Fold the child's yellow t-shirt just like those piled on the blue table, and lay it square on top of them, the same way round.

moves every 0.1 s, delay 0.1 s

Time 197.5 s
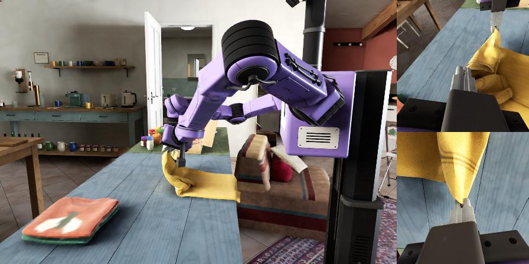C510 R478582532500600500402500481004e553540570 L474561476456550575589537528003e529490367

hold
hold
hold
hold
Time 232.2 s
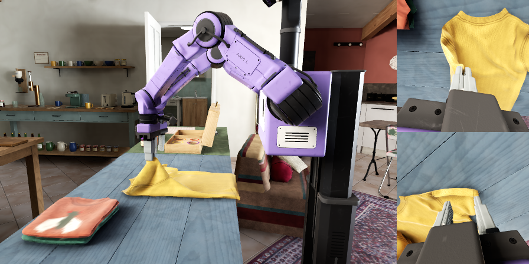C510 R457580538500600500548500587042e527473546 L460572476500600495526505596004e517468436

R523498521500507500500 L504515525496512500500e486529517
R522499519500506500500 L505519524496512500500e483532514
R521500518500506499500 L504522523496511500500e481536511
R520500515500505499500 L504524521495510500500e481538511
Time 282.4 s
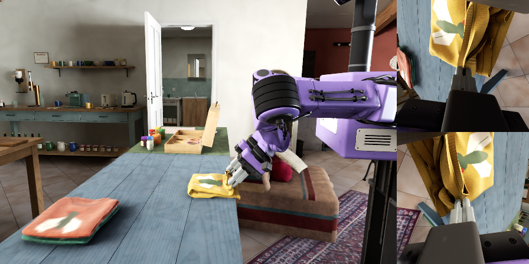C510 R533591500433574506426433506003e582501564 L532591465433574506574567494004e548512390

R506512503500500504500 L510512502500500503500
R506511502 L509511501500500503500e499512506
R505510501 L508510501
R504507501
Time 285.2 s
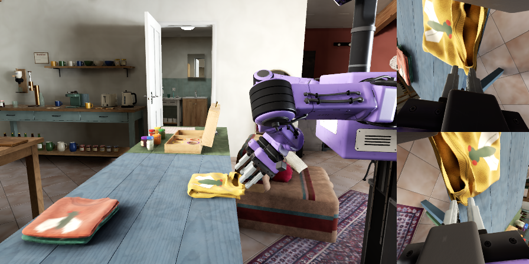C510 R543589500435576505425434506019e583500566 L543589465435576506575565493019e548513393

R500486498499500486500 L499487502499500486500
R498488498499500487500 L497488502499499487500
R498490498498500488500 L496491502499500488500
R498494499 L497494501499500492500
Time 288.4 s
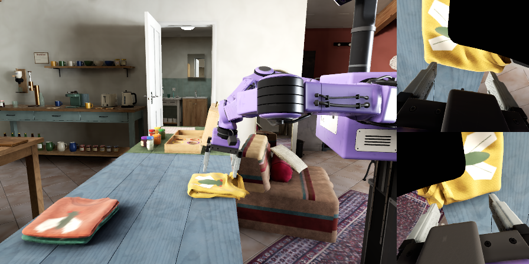C510 R523582500486599502401486508094e581497561 L521582468486599501599514492094e549510387

R479513501499500492500 L478513503500500492500
R482516501499500493500 L481516502500500493500
R486520501499500495500 L485520501
R489524501500500496500 L489523501500500496500e498519516
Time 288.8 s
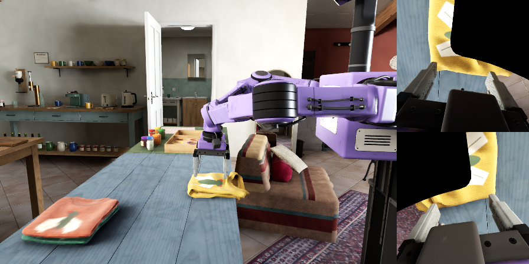C510 R516586500497600501400497508094e577502555 L513586469497600501600504491094e548513392

R493524502 L494525501e498520515
R497524501 L497523501e499518512
R500521501 L500522500e499517511
R502519500 L501520500e499515511
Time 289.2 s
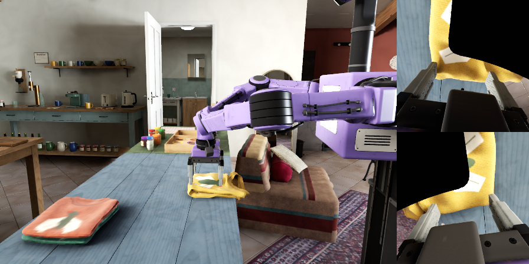C510 R512593500501600500400501508094e575508551 L510593469500600501600500491094e547518395

R502517501 L502518500e500513508
R502515501 L501515500e500510508
R502511501 L502511500e500508507
Le500507507
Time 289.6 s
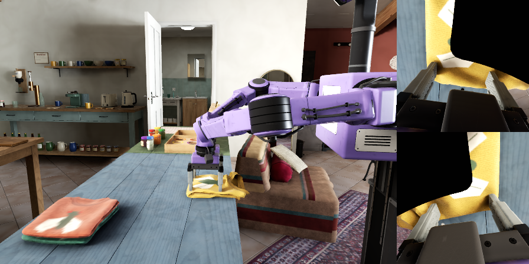C510 R512598500501600501400500508094e574511550 L510598470500600501600500491094e547521396

hold
hold
hold
hold
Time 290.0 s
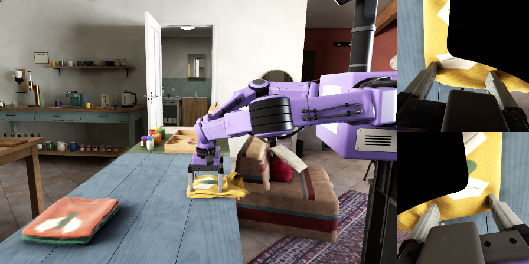C510 R512599500500600500400500509094e574511550 L510599470500600501600500491094e547521396

hold
R503502500 L503502499
R504502500 L504502499
R507502500 L506502499
R508502500 L508503499
R510502500 L510503499
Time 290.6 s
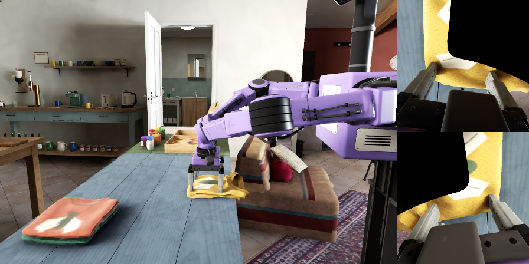C510 R513599500500600500400500508094e574511550 L510599470499600501600501491094e547521395

R510502500e500506501 L510502499
R509502500e501507502 L509502499
R508502500 L508502499
hold
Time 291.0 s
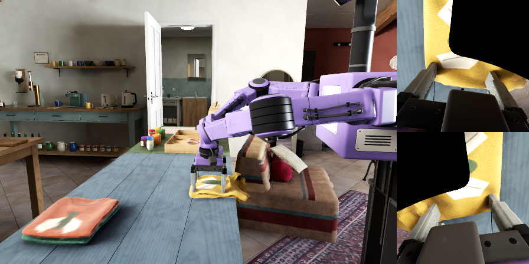C510 R515599500500600500400500508094e575511552 L512599469499600501600501491094e548521394

L505502499
hold
hold
hold
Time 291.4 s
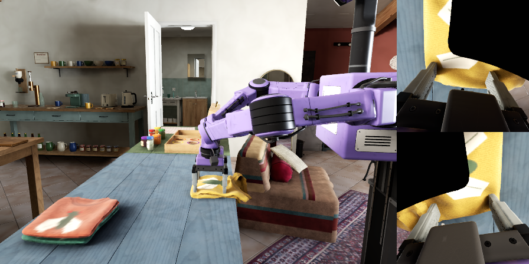C510 R516599500500600500400500508094e575511553 L513599469499600501600501491094e548521394

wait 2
R503502500
R505502500 L504503500
R506502500
R507502500 L505503499
R507502500 L505502499
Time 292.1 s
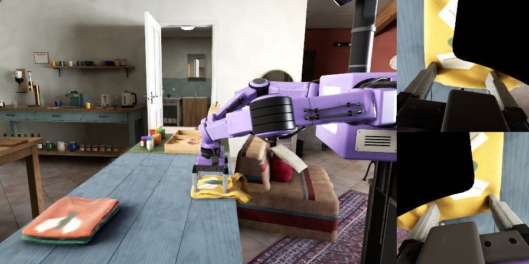C510 R517599500500600500400500508094e575510553 L514599469499600501600501491094e548521394

R507501500500500501500 L505502499
R505497500500500505500
R504492500501500509500
R504488500501500513500
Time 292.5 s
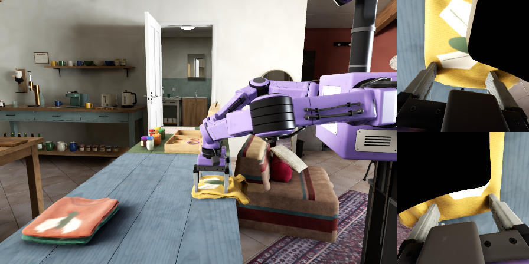C510 R518599500498600500400498509094e576510554 L515599469499600501600501491094e548521393

R504486500502500516500
R507486501502500519500e508485513
R510487500502500521500
R514489500502500521500
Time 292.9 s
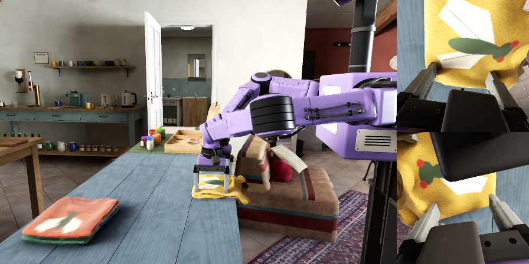C510 R519594500482598502402481508094e578504557 L515599469500600501600501491094e548521393

R518491499501500520500
R521493498501500516500
R522496498500499513500
R522499499501499511500
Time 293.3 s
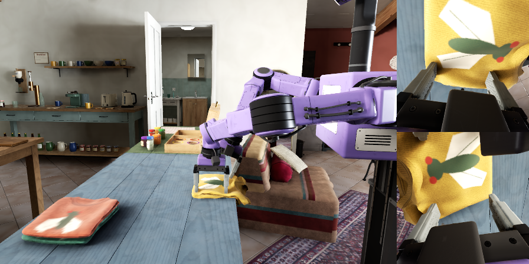C510 R524591500462592504408462508094e581498561 L515599469500600501600501491094e548520393

R523502499501500509500e502503504
R523503499501500508500
R523504499500500507500
R522504499500500506500
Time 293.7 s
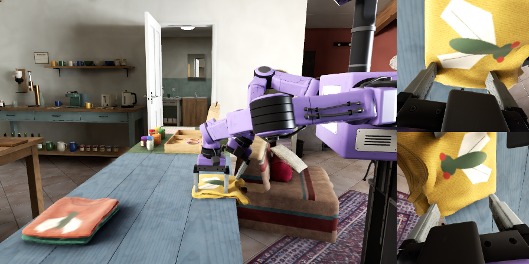C510 R531592500453588504412453507094e583497563 L515599469499600501600501491094e548520393

R521504499500500506500
R521504499501500505500
R520503499501500505500
R519502498501500504500
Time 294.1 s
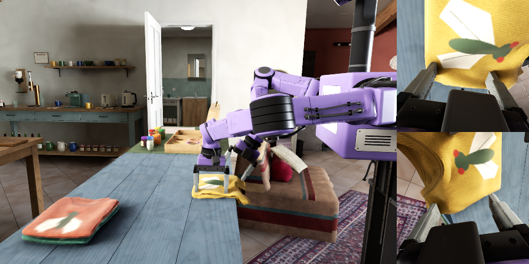C510 R537592499448585504415447507094e583497564 L515599469499600501600501491094e548520393

R517501498500500504500
R516501499500500503500
R515501499500500503500
R511501500
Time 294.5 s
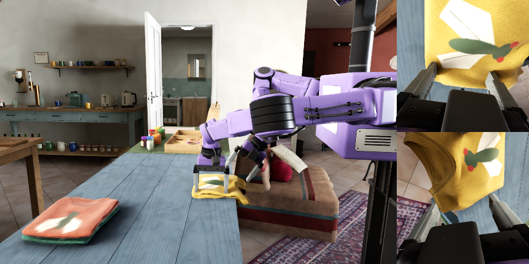C510 R542593499444583505417444507094e583497564 L515599469499600501600501491094e548520393

hold
hold
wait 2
R503501499501501502500
R504502499501501503500
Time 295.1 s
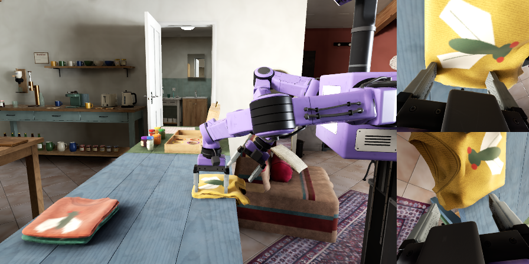C510 R544593499443582505418443507094e583498563 L515599469499600501600501491094e548520393

R506504498501502505500e495510497
R507505498501502506500
R509506498501503507500
R510506498501504509500
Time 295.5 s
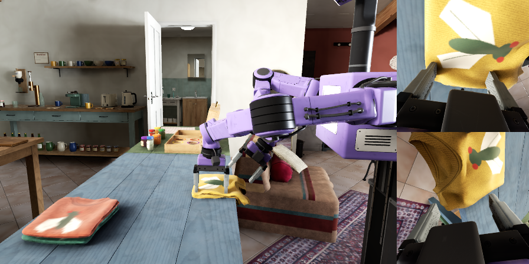C510 R545593498440580507421439508094e581499562 L515599469499600501600501491094e548520393

R510507498501505510500
R510507497501505511500
R510508497502505511500
R511508497502506512500
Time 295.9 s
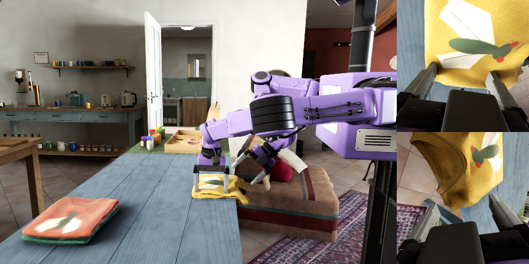C510 R547595498433573510427432510094e578503558 L515599469499600501600501491094e548520393

R511508497503507512500
R511508496503507512500
R511508496503507512500
R511509496503507512500e493532478
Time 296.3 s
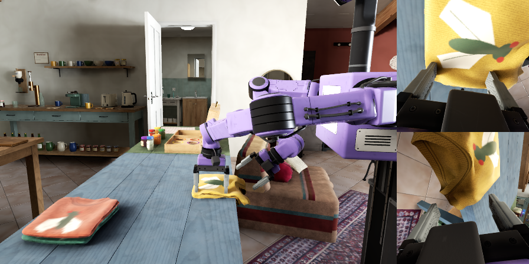C510 R550597497425564517437423513094e575510551 L515599469499600501600501491094e548520393

R511509496503508512500
R510508496503509512500
R509507495504509512500
R507506495504509512500
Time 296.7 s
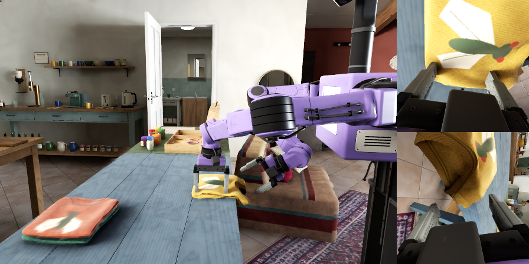C510 R553600496419554525448416515094e572520544 L515599469499600501600501491094e548521393

R506506496505509512500e499523472
R504505497505509513500e497511463
R502504497505509512500e496499454
R500503497505508512500e496490451
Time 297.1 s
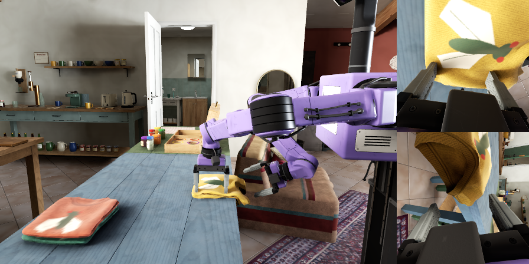C510 R554601495416542535461409515094e572528536 L515599469499600501600501491094e548520393

R500501498504506509500
hold
hold
R503501500500501500500
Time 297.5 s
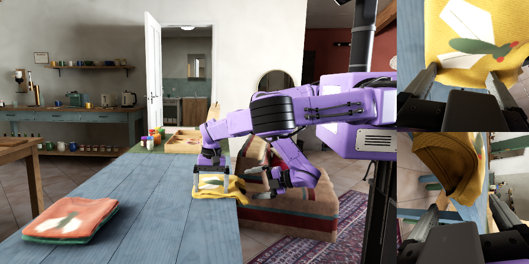C510 R553602494415531542472405513094e571525520 L515599469500600501600501491094e548520393

hold
hold
R500501501
R498502504e499500511
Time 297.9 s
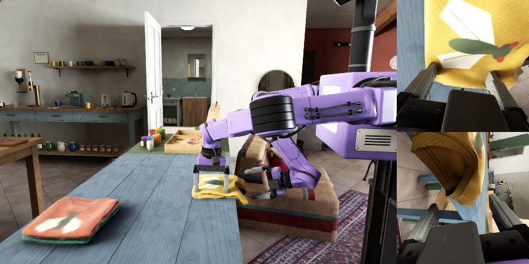C510 R553602494415531543472405513094e571525520 L515599469500600501600501491094e548520393

R495502506e499498510
R493503507e499498511
R492503507
R491503507
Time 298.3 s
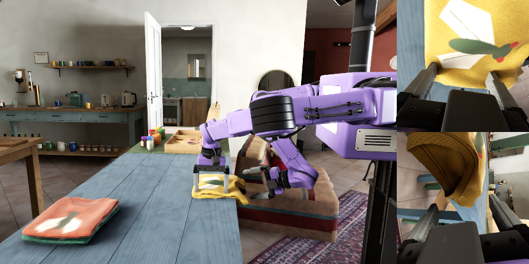C510 R552603495415531543472405513094e571524520 L515599469499600501600501491094e548520393

R490502508
R489501508
R487501508
R486500508e500500518
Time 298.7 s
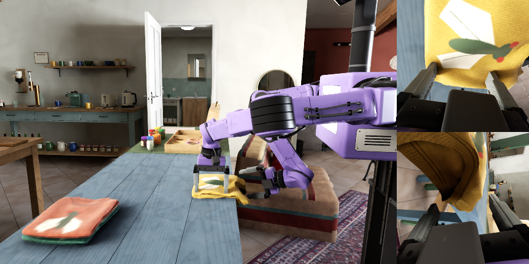C510 R548603498415531543472405513094e571524524 L515599469499600501600501491094e548520393

R485500508e500499518
R485499509e500497518
R485499508
R486498507
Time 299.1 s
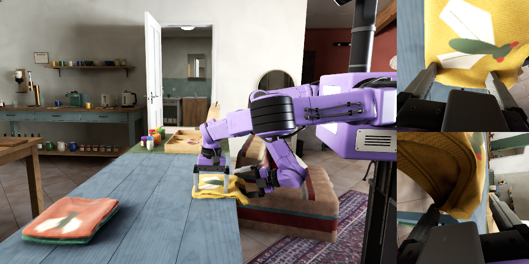C510 R543603500415531543472405513094e571524528 L515599469499600501600501491094e548520393

R489494504
R492489503
R496485502
R499483501
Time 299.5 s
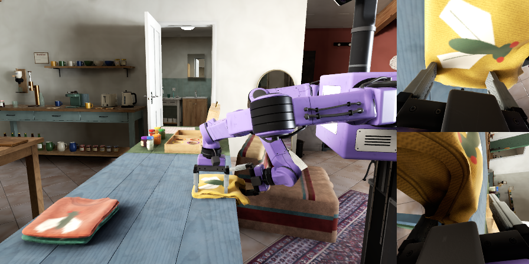C510 R539602502415531543472405513094e570521531 L515599469500600501600501491094e548520393

R502484500e500489508
R503484500
R504485500
R505485500
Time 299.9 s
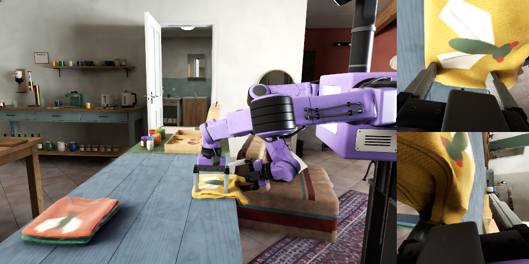C510 R538597502415531543472405514094e570517532 L515599469499600501600501491094e548521393

R506487500
R506488500
R506489500
R506491500
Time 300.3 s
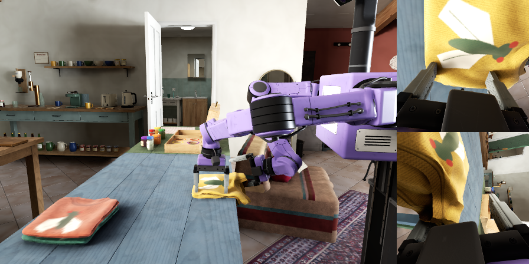C510 R539592502415531543472405514094e570514533 L515599469499600501600501491094e548521393

R505493499
hold
hold
hold
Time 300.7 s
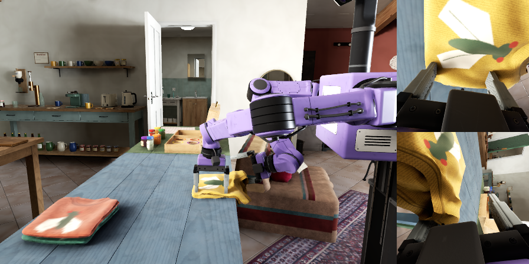C510 R540590502415531543472405514094e570511533 L515599469499600501600501491094e548521393

hold
R501501501
R500501501
R498501502e501505508
R497501502
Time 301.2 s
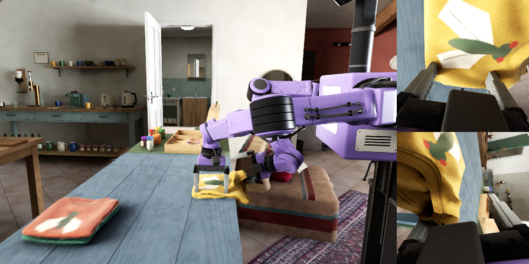C510 R540590502415531543472405513094e570511533 L515599469499600501600501491094e548521393

R497501502
R498500502
R499500501
hold
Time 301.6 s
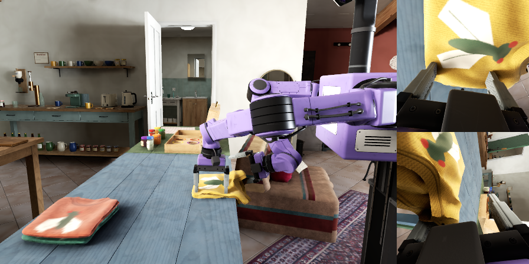C510 R538590503415531543472405514094e571512534 L515599469499600501600501491094e548521393

hold
hold
R502501500500500500495
hold
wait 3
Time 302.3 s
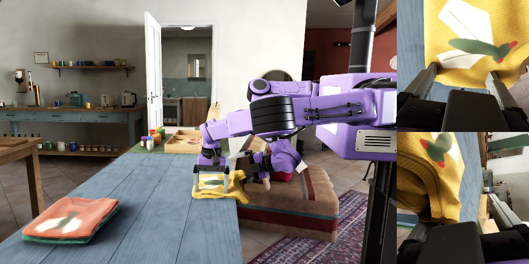C510 R538590503415531543472405514094e571512534 L515599469499600501600501491094e548521393

hold
R502500500500501500495
hold
R502500500500500501495
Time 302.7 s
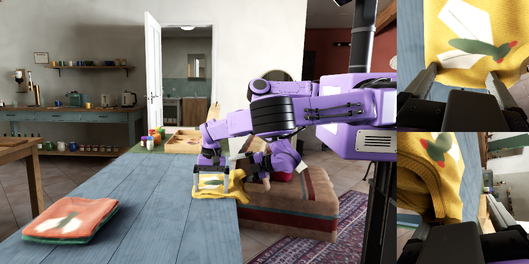C510 R538590503415531543472405514084e571512534 L515599469499600501600501491094e548521393

R502501500500500501500
R502501500500500501495
hold
R502500500500500500495
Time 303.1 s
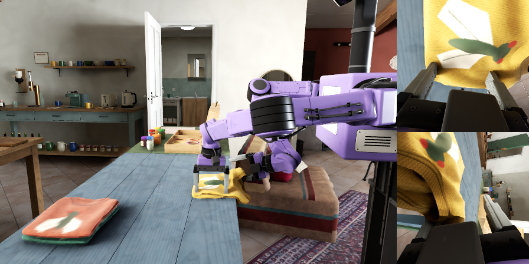C510 R538590503415531543472405514074e571512534 L515599469499600501600501491094e548521393

hold
R502500500500500500495
hold
R502501500500500500495
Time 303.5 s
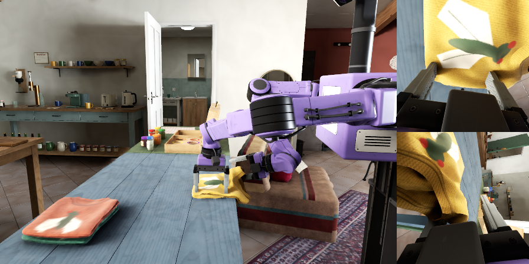C510 R538590503415531543472405513064e571512534 L515599469499600501600501491094e548521393

hold
R502501500500500500495
hold
R502501500500500500495
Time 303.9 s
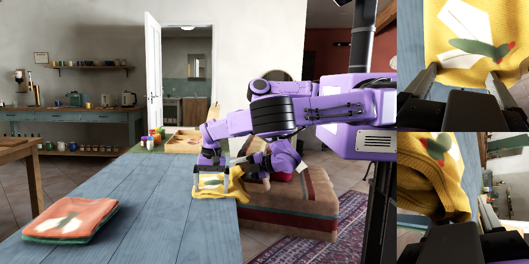C510 R538590503415531543472405513054e571512534 L515599469499600501600501491094e548521393

hold
R502500500500500500495
hold
R502500500500501500495
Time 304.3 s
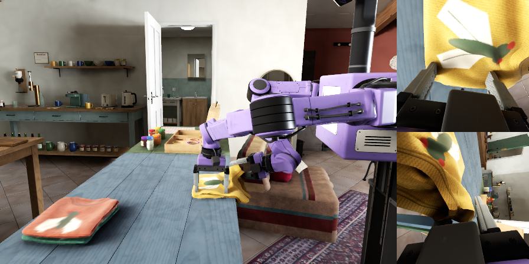C510 R538590503415531543472405513044e571512534 L515599469499600501600501491094e548521393

hold
R502501500500500500495
hold
R502501500500500500495
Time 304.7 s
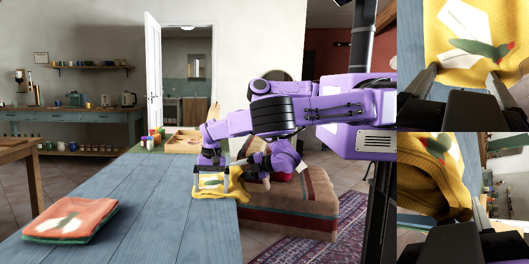C510 R538590503415531543472405513034e571512534 L515599469499600501600501491094e548521393

hold
R502500500500500500495
hold
R502500500500500500495
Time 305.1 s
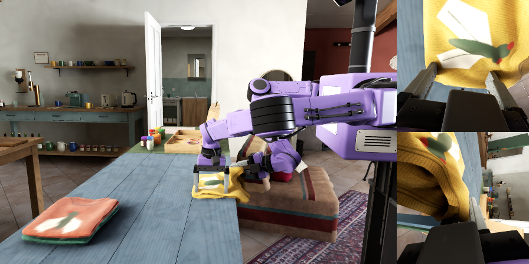C510 R538590503415531543472405513024e571512534 L515599469499600501600501491094e548521393

hold
R503501500500501500495
hold
R502501500500500501495
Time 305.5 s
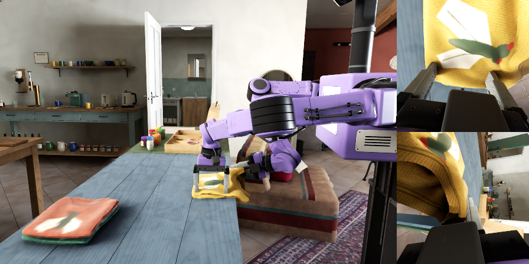C510 R538590503415531543472405513015e571511534 L515599469499600501600501491094e548521393

hold
R502500500500500501497
R502500500
R503501500500500500497
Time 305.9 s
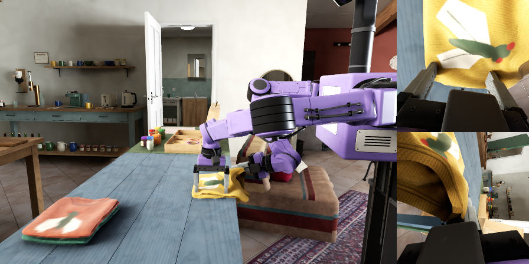C510 R538590503415531543472405513009e571512534 L515599469499600501600501491094e548521393

R503503499
R504506499
R505509498
R506510498e499512501
R506510498
